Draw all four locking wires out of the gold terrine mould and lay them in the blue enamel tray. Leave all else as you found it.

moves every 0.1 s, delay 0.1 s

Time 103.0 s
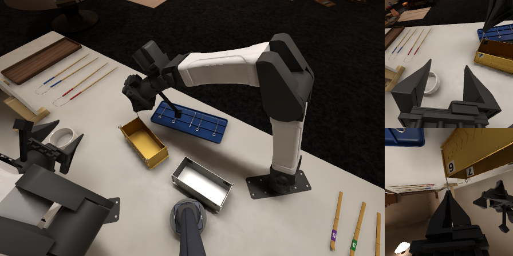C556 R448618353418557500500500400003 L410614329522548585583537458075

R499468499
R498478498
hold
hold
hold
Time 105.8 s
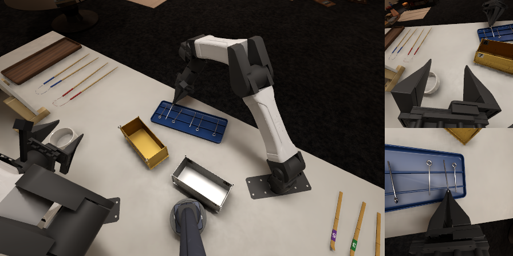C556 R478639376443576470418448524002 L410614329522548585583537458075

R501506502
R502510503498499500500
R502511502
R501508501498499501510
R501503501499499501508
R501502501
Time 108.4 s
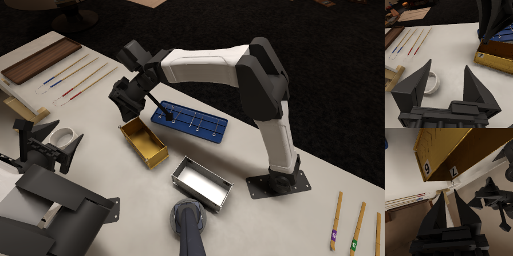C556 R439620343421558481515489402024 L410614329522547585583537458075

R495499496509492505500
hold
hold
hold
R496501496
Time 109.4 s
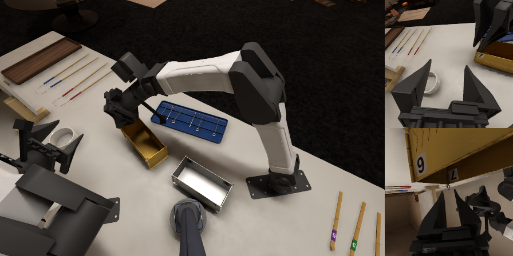C556 R434624340419555479525500403024 L410614329522547585583537458075

R498503499
R498502500500500500476
hold
hold
hold
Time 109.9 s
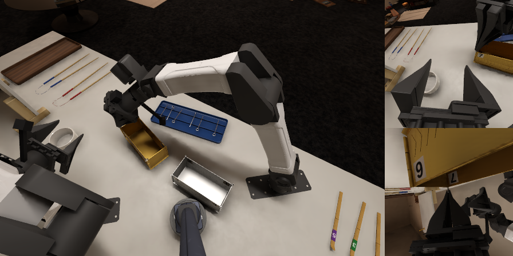C556 R434624340420556479525499403002 L410614329522547585583537458075

hold
hold
R497495499501500501509
R497487499502500502500
R498478499
R499468499
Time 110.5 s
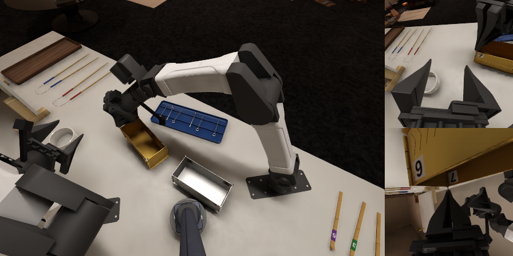C556 R434623340420556479525500403002 L410614329522547585583537458075

R499460498
R498458498
R498461499501500502509
R499467500
R500477499
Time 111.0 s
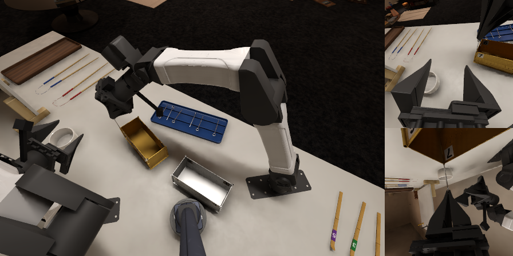C556 R434610340419555480525501403003 L410614329522547585583537458075

hold
hold
R500493498
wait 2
R503492500495504498490
R507492503489508494500
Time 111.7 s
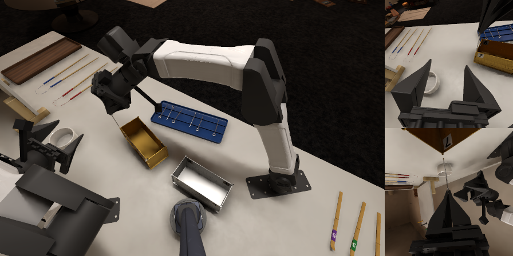C556 R434606340419555480525501403003 L410614329522547585583537458075

R515492507480515489500
R525498516472522484500
R537507523467527480500
R545513528465528479500
R550517528467527480500
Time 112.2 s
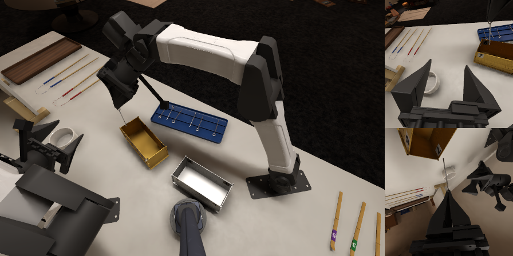C556 R443604344425563481496466406002 L410614329522547585583537458075

R552517528469527481500
R551519527472526482500
R551524527473525483500
R550531526473525483500
R551536526473526482500
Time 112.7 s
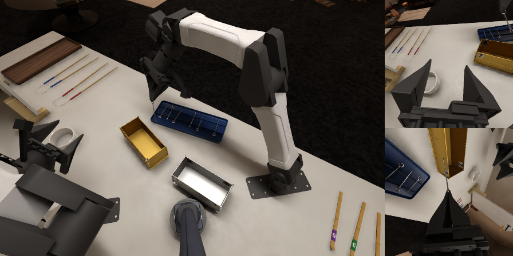C556 R466613358436574478447437443002 L411614329522547585583537458075

R550540526473527481500
R548542524473528480500
R540542518473529480500
R531539512475529480500
R520529506480523484500
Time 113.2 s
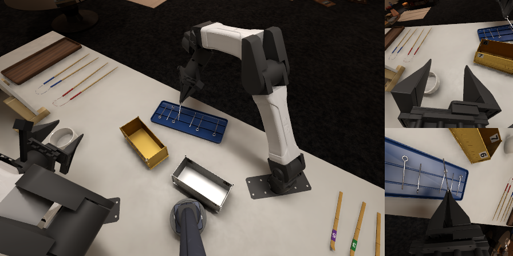C556 R488630369448580470416446500002 L410614329522547585583537458075

R511518503487516488500
R505509500493508494500
R502505499
hold
hold
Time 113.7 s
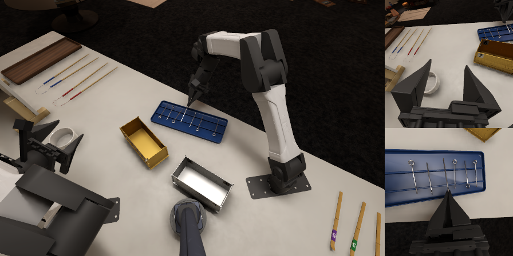C556 R493638371453582466412461529002 L410614329522547585583537458075

R503509499498500498500
R503514499
R502516498
R502512498499499499510
R502508500500499499508
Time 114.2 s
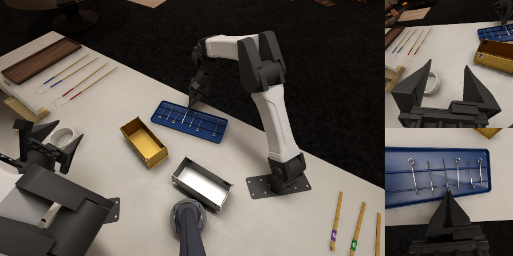C556 R494642370455582465412463529006 L410614329522547585583537458075

hold
hold
hold
hold
R502499499505495503500
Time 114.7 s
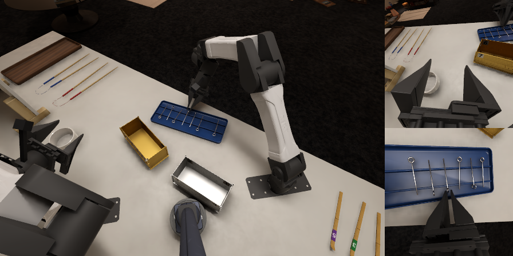C556 R494642370455582465411464529009 L410614329522547585583537458075

R502494496510488507500
R500485488517479513500
R494476478523471518506
R486472466527467521500
R480472458527466522508
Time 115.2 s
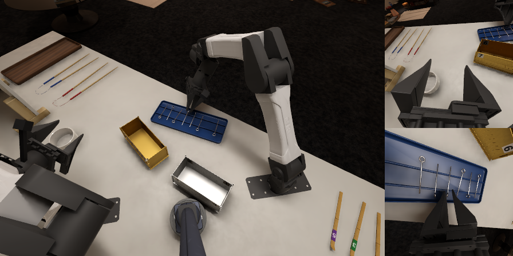C556 R492636363449581471419444485015 L411614329522547585583537458075

R477474451526467522500
R475477448525468521500
R474479445525469520500
R472479443525469520500
R472481443525468520500
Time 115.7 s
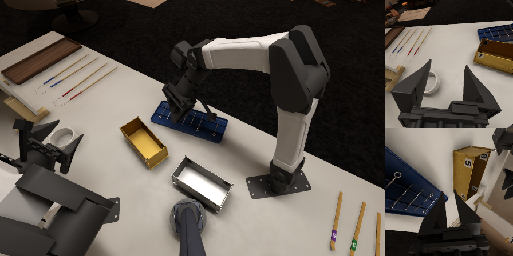C556 R481626342438574474458440432023 L410614329522547585583537458075

R471484445526468520500
R472488447527467521500
R475492451527467522500
R479497459527468522500
R482500469525470520500
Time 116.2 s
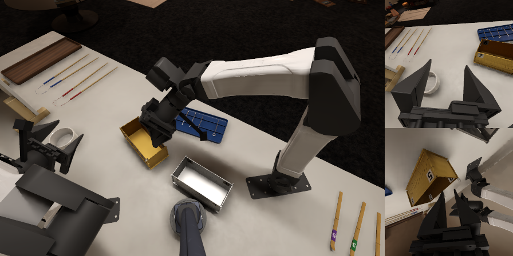C556 R468620318430564468518472406023 L410614329522547585583537458075

R488502480519477515500
R493502489513484511500
R498501494507491506500
hold
hold
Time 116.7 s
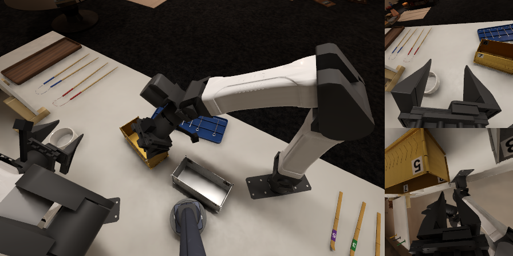C556 R463621311429559462547501412023 L410614329522547585583537458075

R497503496
R495508493500499500500
R493512492500499499500
R494513494
R496511497
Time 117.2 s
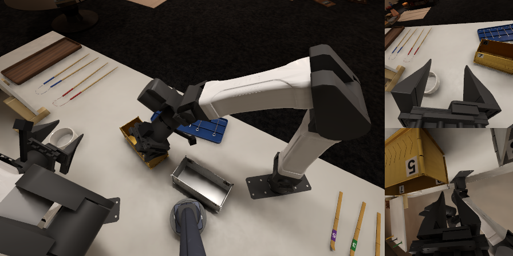C556 R461623309429559462548501412023 L411614329522547585583537458075

hold
hold
R500502499499499499477
hold
hold
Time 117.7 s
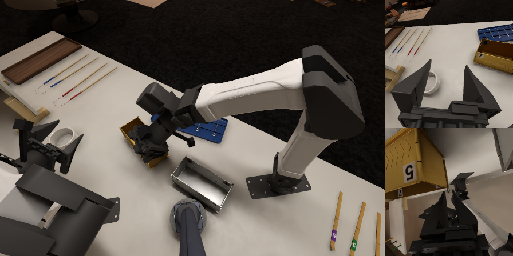C556 R461625309430559461548500412006 L410614329522547585583537458075

R500501498500500500500
hold
hold
R500494500499500499509
R500487499498500498500
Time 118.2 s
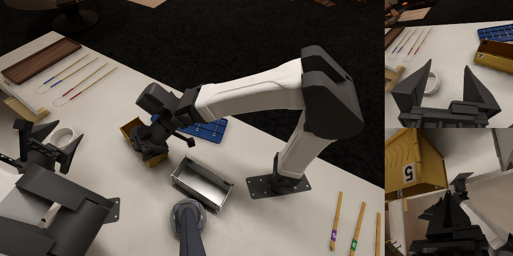C556 R461625308430559461548500413002 L410614329522547585583537458075

R500477497
R501471497
R501465498
R500462497
R499464499500500501509
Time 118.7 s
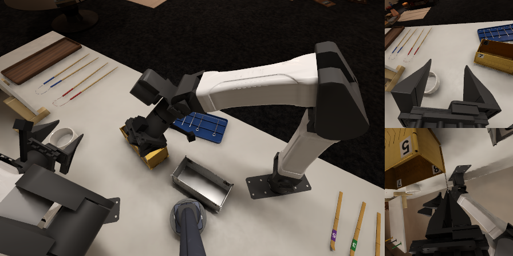C556 R461613308431560460548498412003 L410614329522547585583537458075

R499470499
R500481498
hold
R500495498
hold
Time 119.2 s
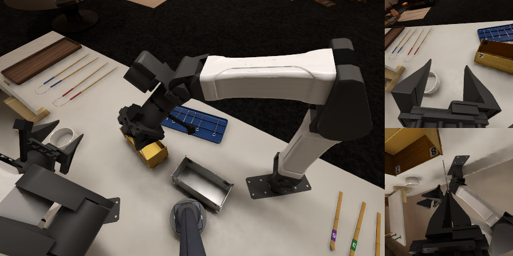C556 R461606308431560460548498413003 L410614329522547585583537458075

hold
hold
R502496500496504497490
R504496504492510493500
R511499511486518487500
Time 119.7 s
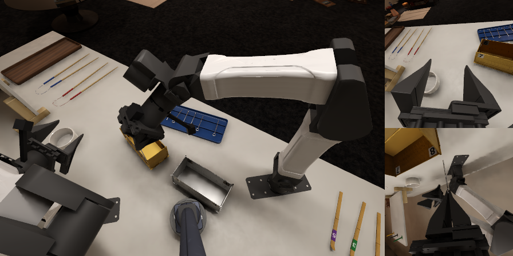C556 R462605309431561461544492410002 L410614329522547585583537458075

R519504521481526481500
R530510532478532476500
R537514538477534475500
R542518542477533476500
R542520544477532478500
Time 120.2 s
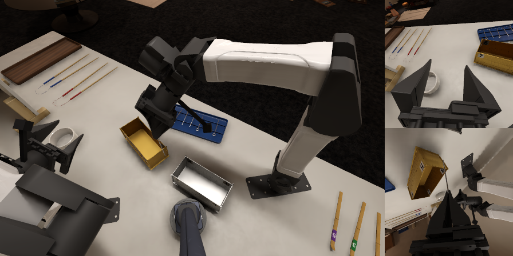C556 R473609321437571469496458409002 L410614329522547585583537458075

R543521544479530479500
R544522544479530480500
R544523543480529480500
R544524542480530480500
R544526541479530480500
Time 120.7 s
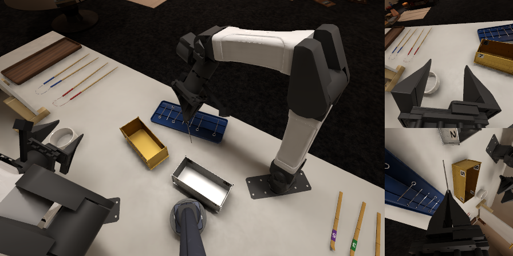C556 R496621343450582472437443447002 L410614329522547585583537458075

R545528542478532479500
R542530539477534478500
R536530534477535477500
R528528525478533478500
R519525516481529480500
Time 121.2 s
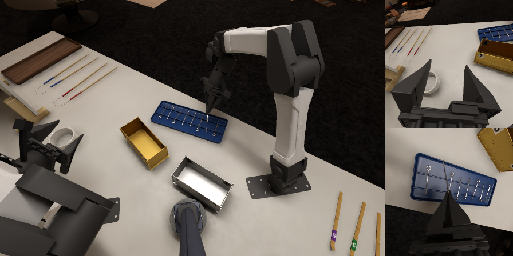C556 R512633359461586466409459502002 L411614329522547585583537458075

R511518508485522485500
R506511504490515490500
R503506501
R501503501498503498500
R501502500
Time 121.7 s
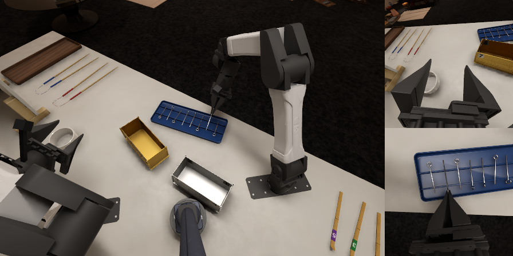C556 R516639362466586461408479533002 L410614329522547585583537458075

hold
R501503500
R501508500499501499500
R502512500499502499500
R502513499
R502512499499501499510
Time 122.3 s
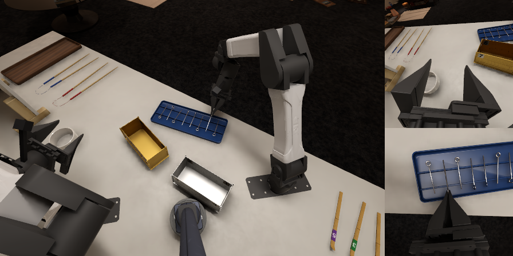C556 R516642361466586461408480534002 L410614329522547585583537458075

R501508500499501499508
hold
hold
hold
hold
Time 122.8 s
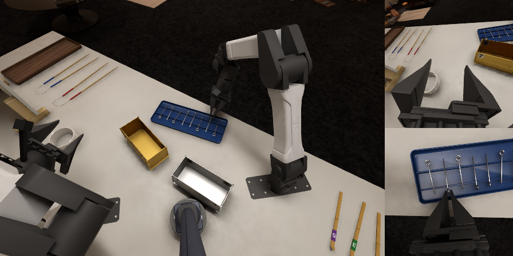C556 R516643361467586461408480534009 L410614329522547585583537458075

hold
hold
hold
R503495500
R505484500500501499540
R509466503500501499540
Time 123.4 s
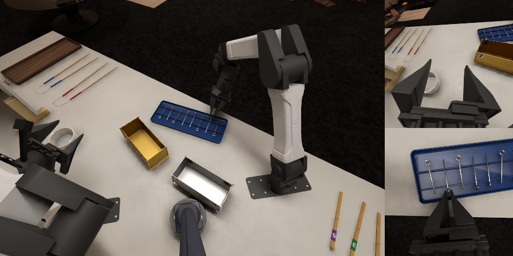C556 R517643361467586460408480534009 L410614329522547585583537458075

R512451508501500500540
R513451511502500501536
R510465508
hold
hold
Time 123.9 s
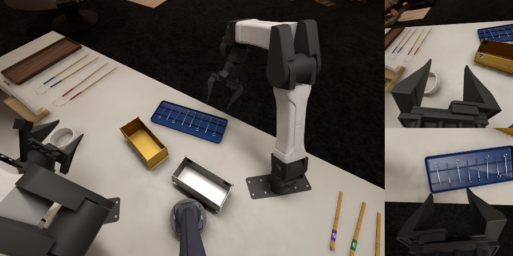C556 R521626364466586461408480535075 L410614329522547585583537458075

hold
hold
hold
hold
hold
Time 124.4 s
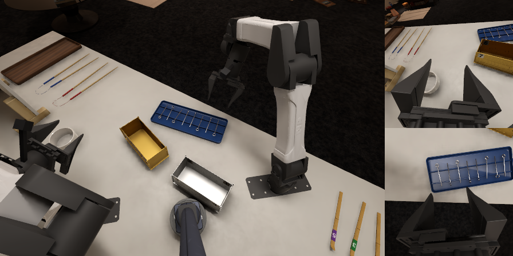C556 R522625364466586460408480535075 L410614329522547585583537458075

hold
hold
hold
hold
hold
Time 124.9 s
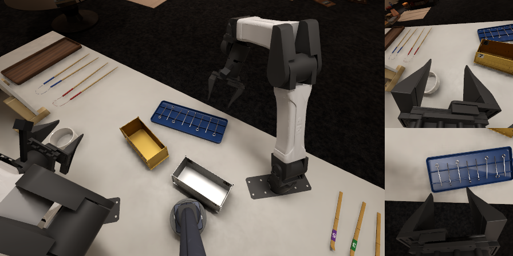C556 R522625364466586460408480535075 L410614329522547585583537458075

done
